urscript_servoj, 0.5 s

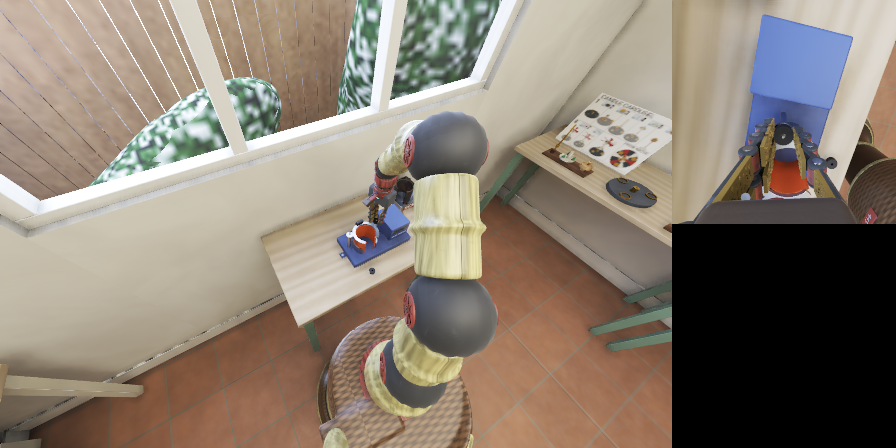R joints 23 12 36 90 -1 41 46, 537 -223 145, 0 -1 -100, -93 -36 1, 23. Torso joints 257. Camera 46 161 920, 55 -23 -80, -38 -93 0
servoj([0.4101, 0.2151, 0.6236, 1.5724, -0.0158, 0.7240, 0.7998])
rq_move(210)
set_torso([0.257])

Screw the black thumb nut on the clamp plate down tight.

servoj([0.4147, 0.2110, 0.6258, 1.5757, -0.0009, 0.7121, 1.9938])
rq_move(219)
